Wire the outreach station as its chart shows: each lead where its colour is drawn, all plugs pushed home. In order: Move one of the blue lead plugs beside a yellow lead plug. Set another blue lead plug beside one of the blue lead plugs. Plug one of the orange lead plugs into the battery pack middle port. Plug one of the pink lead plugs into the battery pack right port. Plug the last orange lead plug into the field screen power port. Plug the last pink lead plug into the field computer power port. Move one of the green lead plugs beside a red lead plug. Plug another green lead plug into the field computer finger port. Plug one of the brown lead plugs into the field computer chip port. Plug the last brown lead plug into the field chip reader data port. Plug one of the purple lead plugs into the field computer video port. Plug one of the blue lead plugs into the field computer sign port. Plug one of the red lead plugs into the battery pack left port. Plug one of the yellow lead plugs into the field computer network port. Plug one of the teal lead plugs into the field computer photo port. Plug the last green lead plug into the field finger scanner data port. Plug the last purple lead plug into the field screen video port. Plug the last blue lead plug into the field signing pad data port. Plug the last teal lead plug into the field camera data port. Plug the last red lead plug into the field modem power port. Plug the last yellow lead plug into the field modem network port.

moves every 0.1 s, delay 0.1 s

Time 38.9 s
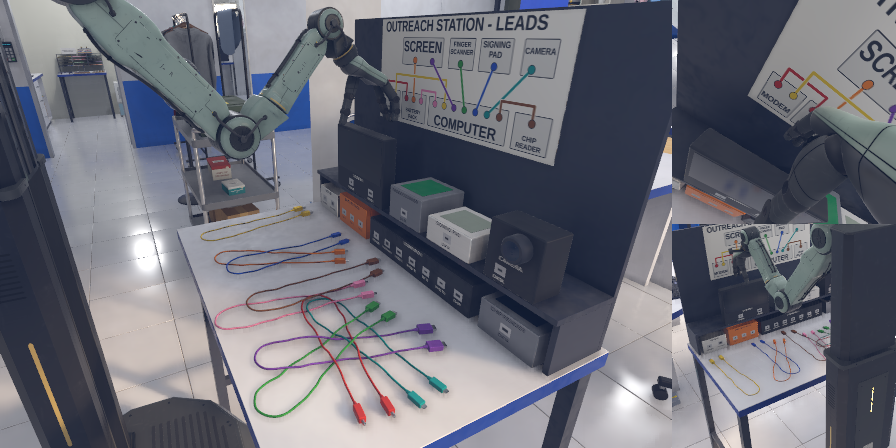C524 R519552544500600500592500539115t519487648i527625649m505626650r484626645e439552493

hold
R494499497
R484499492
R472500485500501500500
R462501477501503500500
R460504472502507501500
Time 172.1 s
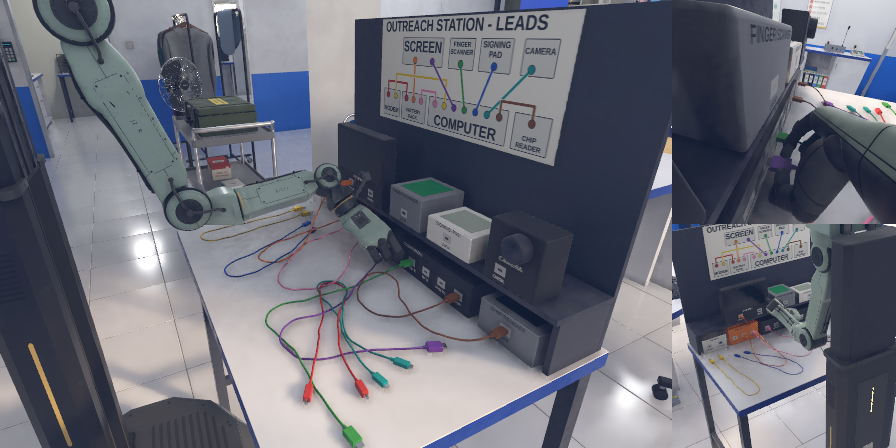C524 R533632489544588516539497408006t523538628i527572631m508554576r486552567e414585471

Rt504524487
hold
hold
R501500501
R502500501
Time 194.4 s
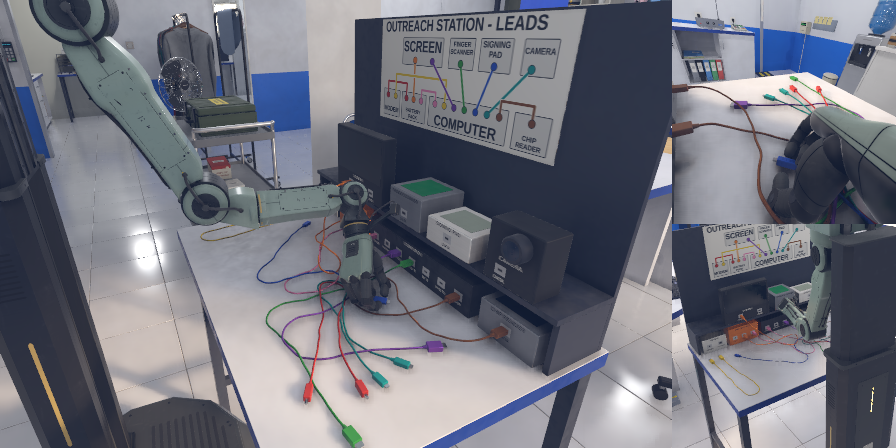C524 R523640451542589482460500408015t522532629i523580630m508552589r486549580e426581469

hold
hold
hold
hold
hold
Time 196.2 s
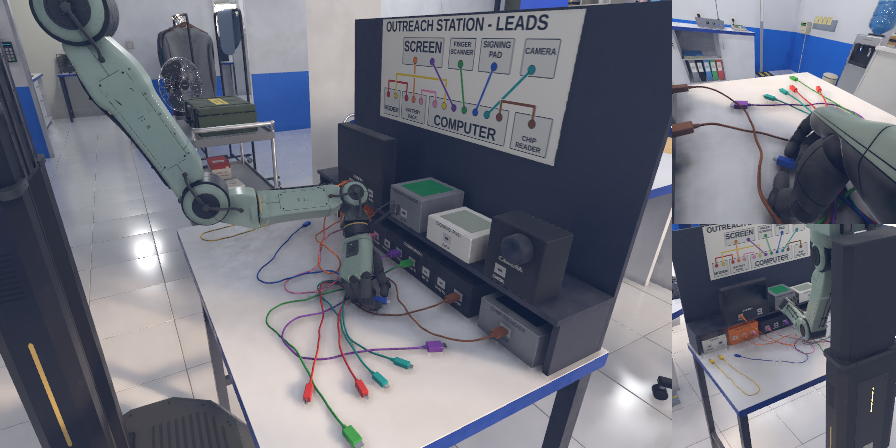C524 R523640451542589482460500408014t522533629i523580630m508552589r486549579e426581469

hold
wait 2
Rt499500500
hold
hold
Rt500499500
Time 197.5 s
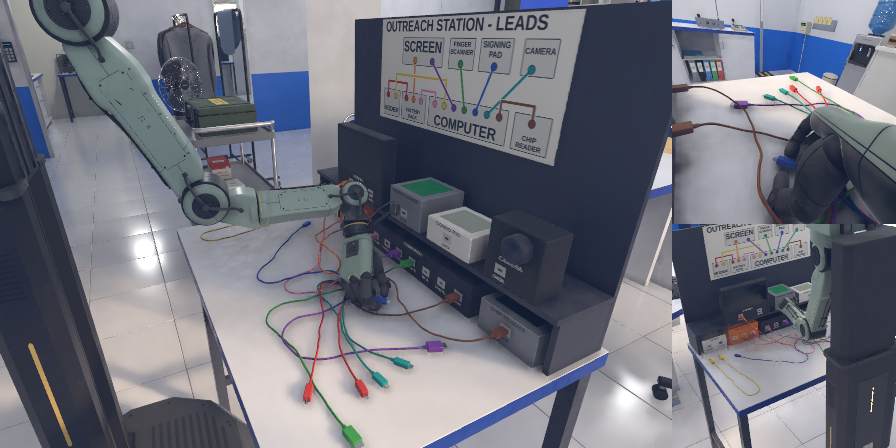C524 R523640451542589482460500409015t522532628i523580630m508552589r486549580e426581469

Rr501499501
hold
hold
hold
Rt499500501r500501499
hold
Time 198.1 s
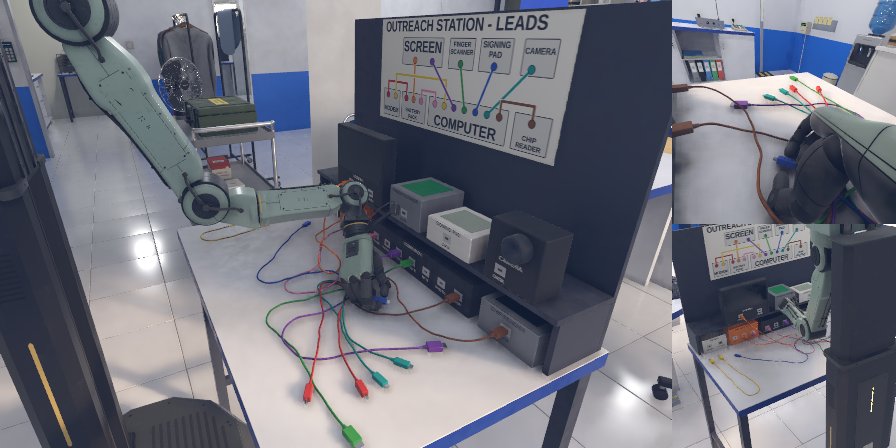C524 R523640451542589482460500408015t522532628i523580630m508552589r487548581e426581469

Ri499500501
Rr499500500
hold
hold
Ri500500499
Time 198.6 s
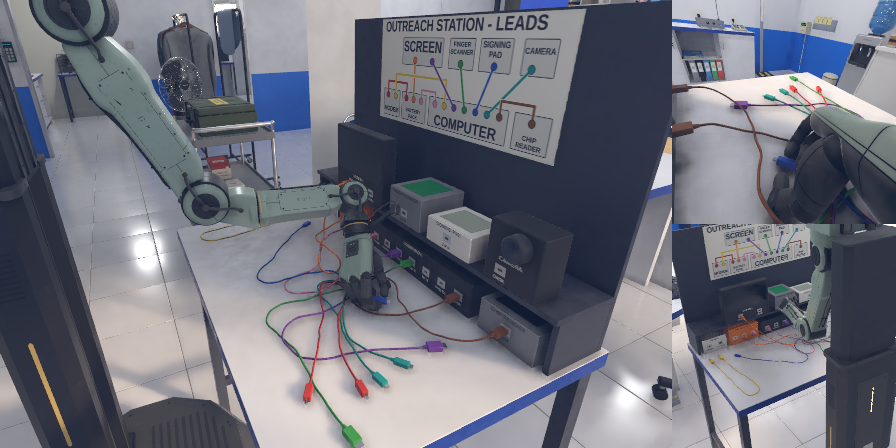C524 R523640451542589482460500408015t522532629i523580631m508552589r486548580e426581469

hold
hold
hold
hold
R500501500t499499500
R499495500500499500500
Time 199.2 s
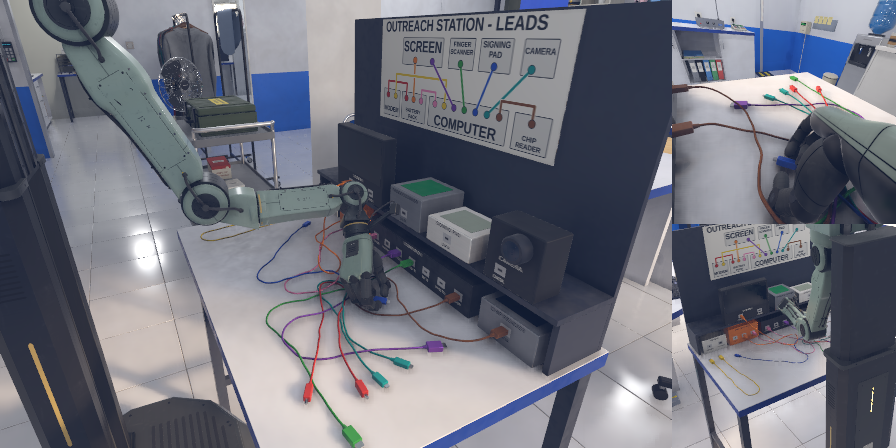C524 R523640451542589482460501408015t522533629i523580630m508552589r486548580e426581469

R498488501500498500500r501500500
R496487501500495500500t501500500
R495490501500491500500
R496490502500486500500
R497490503500484500500r499500500
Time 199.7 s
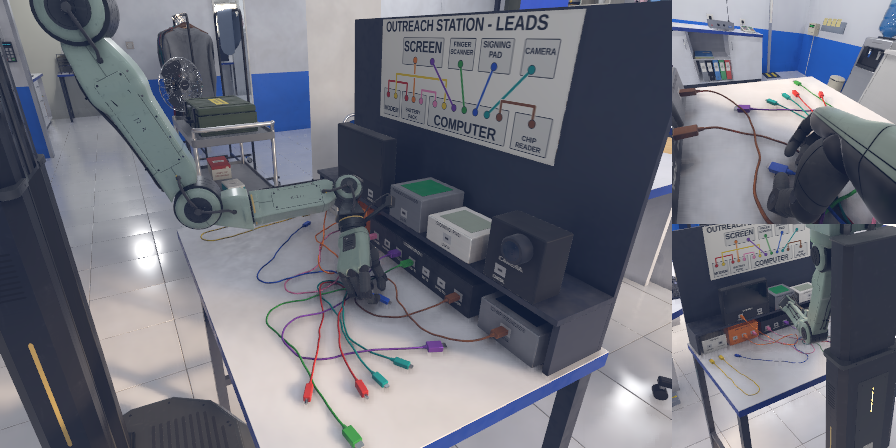C524 R522635452543589486467501405015t522532629i523580630m508552589r487548580e420584467

R502492503500483499500
R508495504500483499500
R512497505501483500500
R514497506501483500500
R514497505500483499500
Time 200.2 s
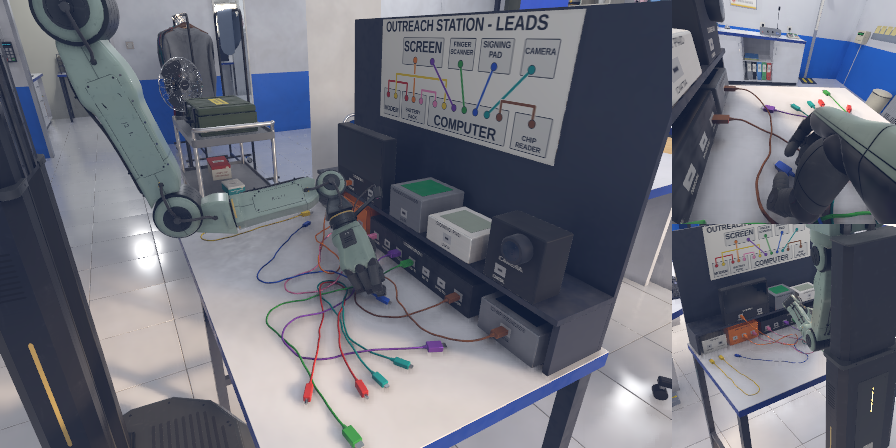C524 R524631455545589501500501400015t522532629i523580630m508552589r486548580e411587464

R513497505500483499500
R513498505501483500500
R514498505501483500500
R515499506501486499500
R515500507501490499500
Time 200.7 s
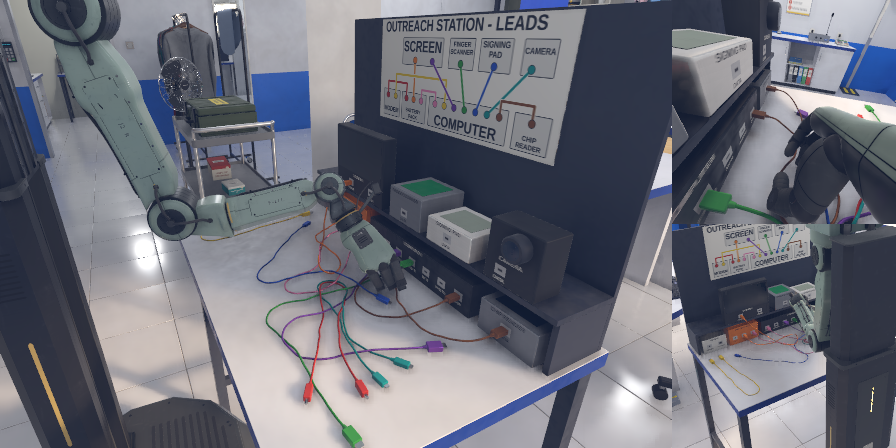C524 R532630458542589516532502405015t522532629i523580630m508552589r486548580e410587462

R517503508500494500500
R517505508500497500500
R511503506
hold
hold
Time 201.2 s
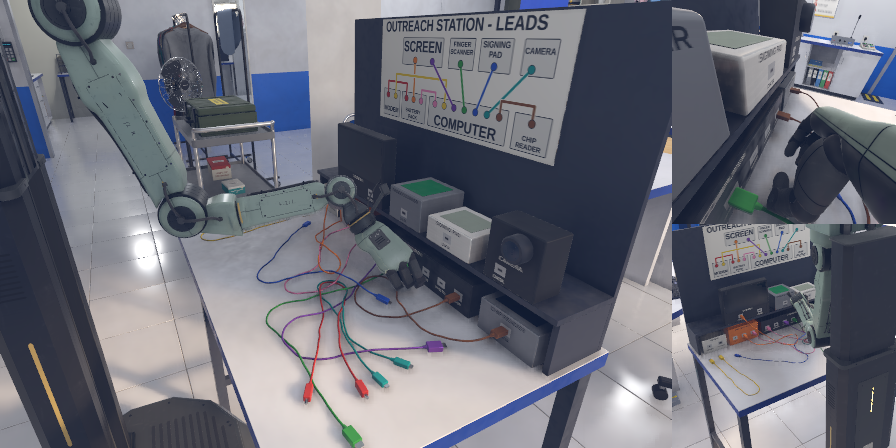C524 R540632462540589521543503410015t522532629i523580630m508552589r486548580e416586463

hold
hold
hold
hold
hold
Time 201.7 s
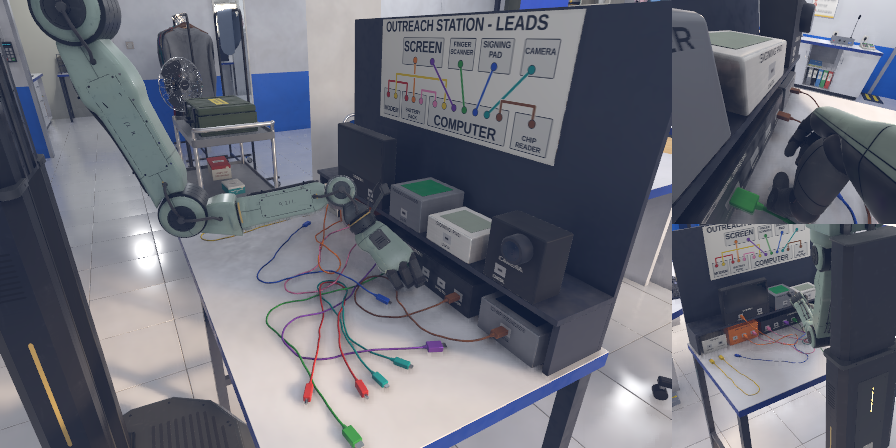C524 R540631462540589521542503409015t522532629i523580630m508552589r486548580e416586463

hold
hold
hold
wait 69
R493494496t500502500i500499501
R486488493500501500500t500501499i500500501
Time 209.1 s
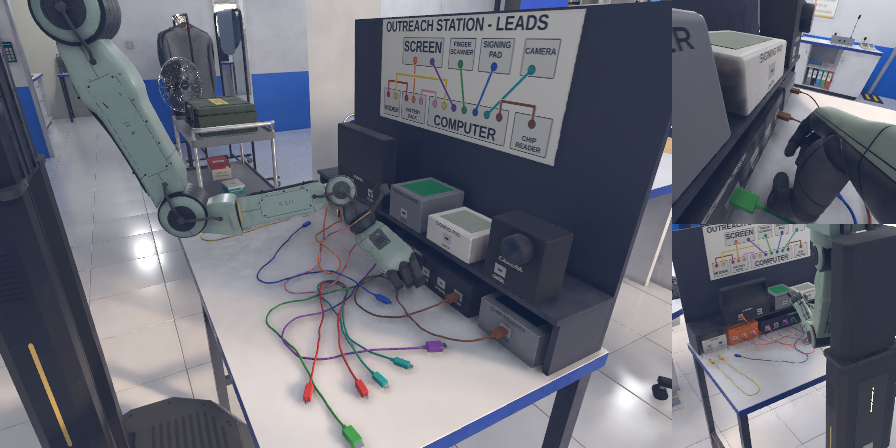C524 R540631462540589521542503409015t522532629i523580630m508552589r486548580e416586463

R485491493500504500500t500506498i501495498m500500499r500500499
R487496496500508500500t500501500i500498500m500500501r501500500
R489500499500513500500i500498499m500500501
R489503500499517500500t501506498i501494498m500500498r500500498
R489503500499518501500t500499500i500499500m499500500r500500501
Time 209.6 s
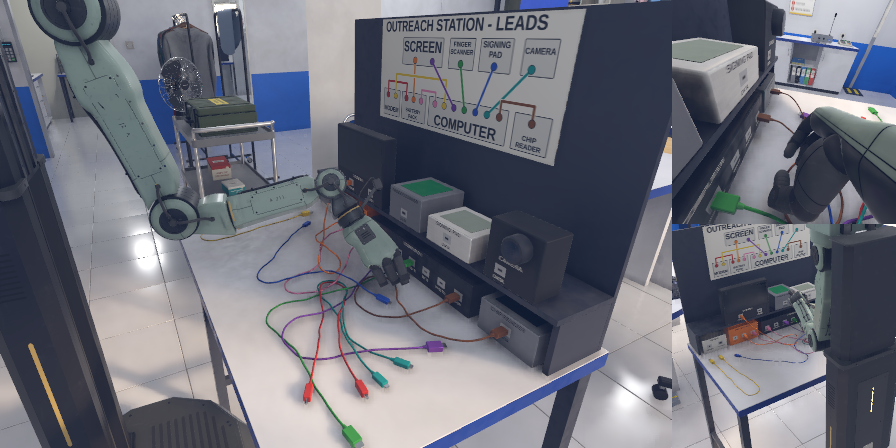C524 R532628459544589515528502404011t523535628i523577630m508552590r487548579e411587463

R489502500500519501500t500501500i500499501r500500501
R489502500500519500500t499497502i499503502m500500501
R488503500499519500500
R489503499499519501500
R489503500499518501500
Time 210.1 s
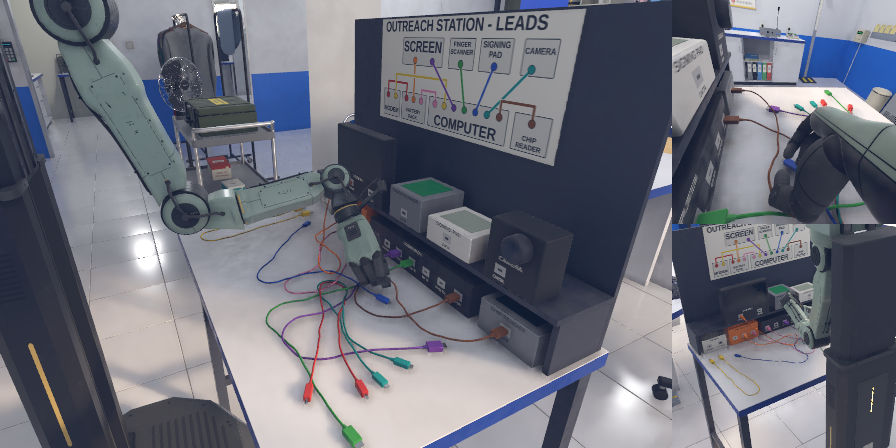C524 R526629458546589498492502400010t522536629i523577631m508552589r487548580e415586466

R489503500500518501500
R489503500500519501500
R489503500499519501500
R490502500499518501500
R492502499500514501500
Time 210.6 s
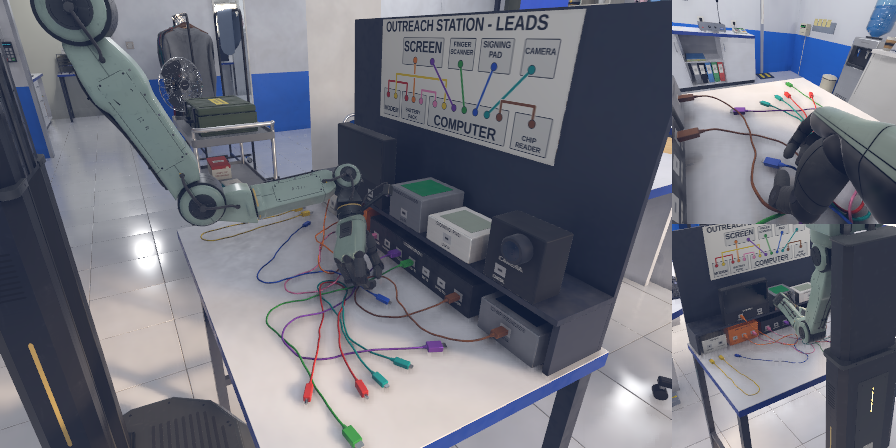C524 R519631457542589480457500410010t522536629i523577631m508552589r487548580e423582470

R494502499500510501500
R497500500500506501500
hold
hold
hold
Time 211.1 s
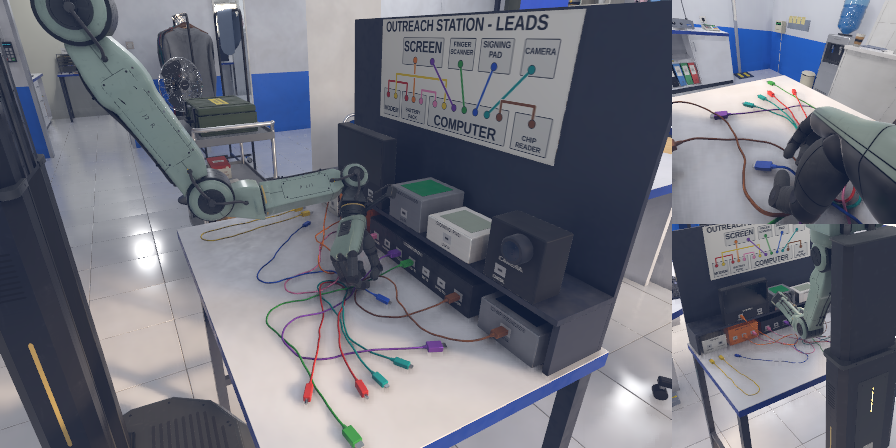C524 R517631457538589475446500416010t522536629i523577631m508552589r487548580e427580472

R501501498500496500500
R502502497500492500500
R503503495500488500500
R505503494500484500500
R505504493500483500500
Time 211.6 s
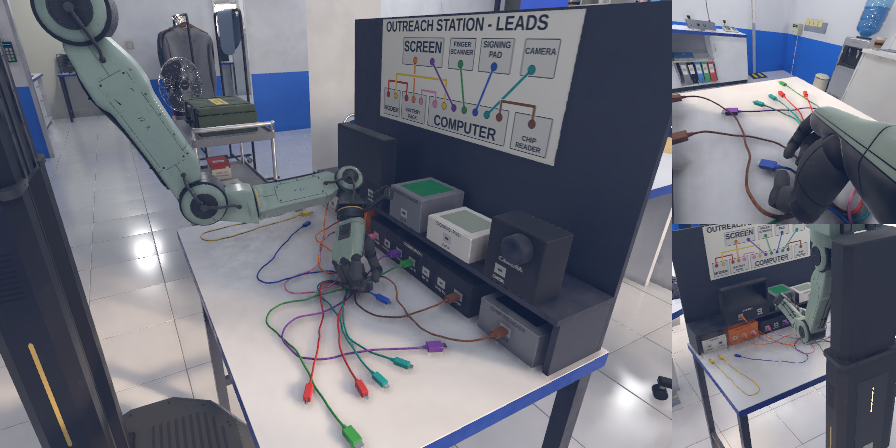C524 R518632456541589481458500409010t522536629i523577631m508552589r487548580e423582470

R505504493501483499500
R505504493501482499500
R505503493500483499500
R504503494499485499500
R503505495499486499500
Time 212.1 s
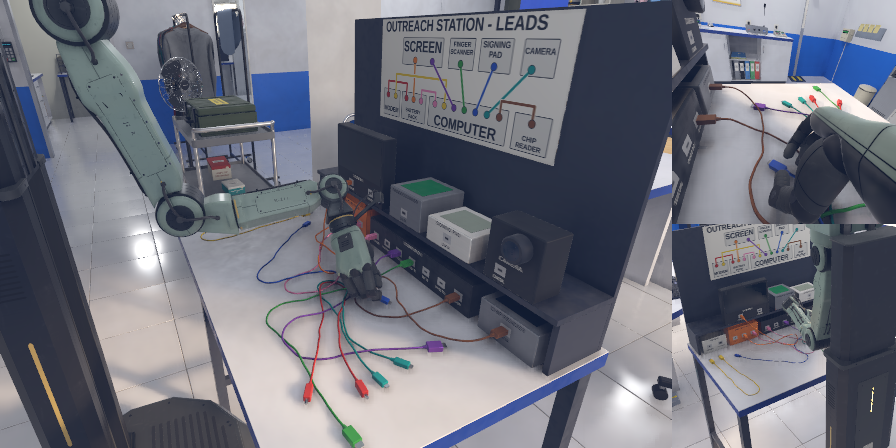C524 R522634452545589496490500400010t522536629i523577631m508552589r487548580e413586465

R502510497500491499500
R501514498500495500500
R501510496500498500500
R500505495
R500504497
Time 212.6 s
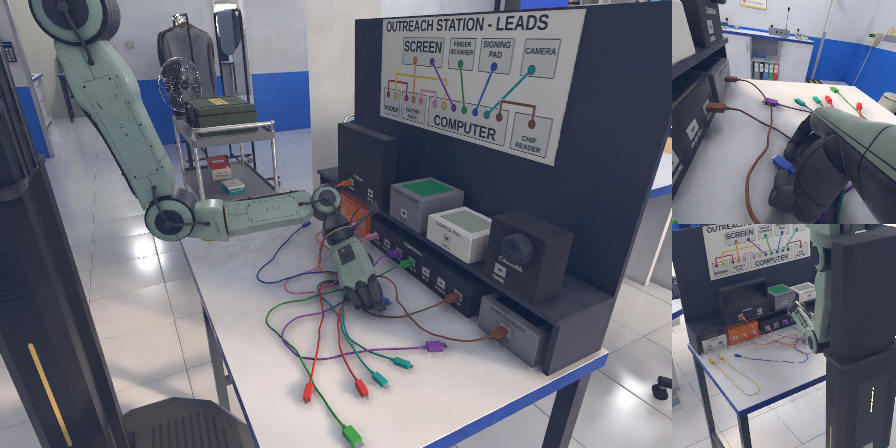C524 R523639450545589501503500400010t522535629i523577631m508552589r487548580e408588463

R500504499
R500503500
hold
hold
R498502499
R496501499
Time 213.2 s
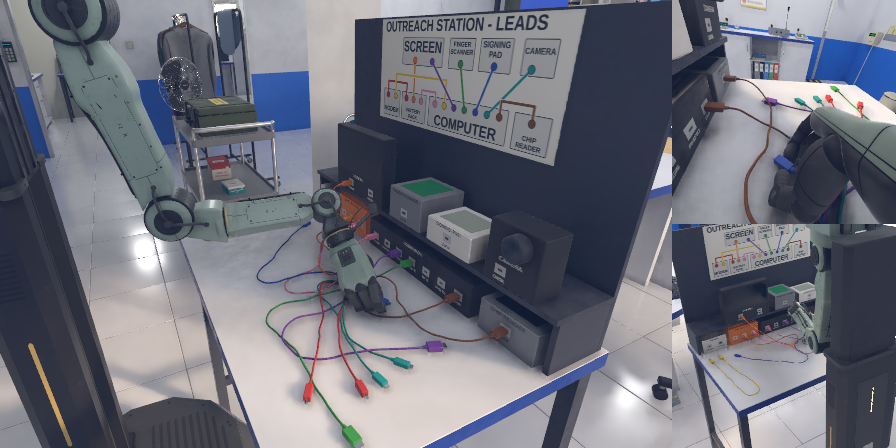C524 R523640450546589501503500400010t522536628i523577631m508552589r487548580e408588462

R496500500t499500500
hold
hold
hold
Rt500503500i501496500
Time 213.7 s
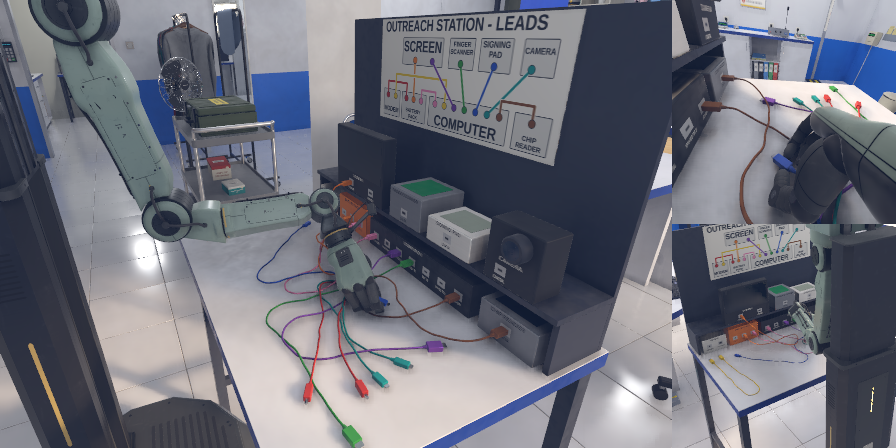C524 R521640450545589501502500400010t522536628i523577631m508552589r487548580e407588462

R500501500t500505500i501495500
Ri501495500
Ri500495500
Rt500501499i500496498r500500499
Rt501511494i502487493m500500497r500500497
